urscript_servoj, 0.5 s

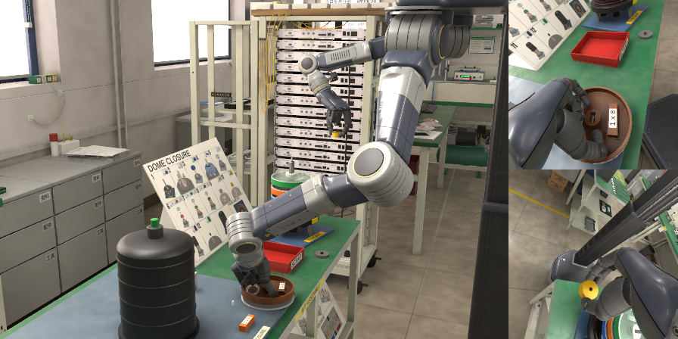R joints 54 86 -105 66 111 -107 -149, 410 -363 287, 0 0 -100, -95 32 0, 24, tips 14 24 124, 23 64 125, 6 64 126, -10 43 56, -22 42 51. L joints 81 41 -103 57 97 -60 -71, 362 281 28, -29 -25 -92, -69 72 3, 27, tips 16 -18 107, 16 -76 108, 6 -44 74, -10 -40 63, -21 -39 58. Torso joints 769. Base. Camera -111 1341 611, 42 -87 -25, -90 -44 0
servoj([0.9436, 1.5025, -1.8285, 1.1462, 1.9393, -1.8684, -2.6029]) # right
rq_move(190) # right
set_thumb([0.014, 0.024, 0.124]) # right
set_index([0.023, 0.064, 0.125]) # right
set_middle([0.006, 0.064, 0.126]) # right
set_ring([-0.010, 0.043, 0.056]) # right
set_little([-0.022, 0.042, 0.051]) # right
servoj([1.4201, 0.7135, -1.7898, 0.9926, 1.7010, -1.0527, -1.2327]) # left
rq_move(184) # left
set_thumb([0.016, -0.018, 0.107]) # left
set_index([0.016, -0.076, 0.108]) # left
set_middle([0.006, -0.044, 0.074]) # left
set_ring([-0.010, -0.040, 0.063]) # left
set_little([-0.021, -0.039, 0.058]) # left
set_torso([0.769])
set_base([0.000, 0.000, 0.0000])

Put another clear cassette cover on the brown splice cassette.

servoj([0.9419, 1.5013, -1.8291, 1.1430, 1.9386, -1.8683, -2.6044]) # right
rq_move(232) # right
set_thumb([0.015, 0.036, 0.122]) # right
set_index([0.022, 0.056, 0.123]) # right
set_middle([0.006, 0.059, 0.124]) # right
set_ring([-0.011, 0.043, 0.056]) # right
set_little([-0.021, 0.042, 0.051]) # right
servoj([1.3928, 0.7807, -1.8317, 1.2412, 1.6475, -1.0524, -1.0058]) # left
set_ring([-0.010, -0.040, 0.066]) # left
set_little([-0.021, -0.039, 0.060]) # left
set_base([0.000, 0.000, -0.0001])
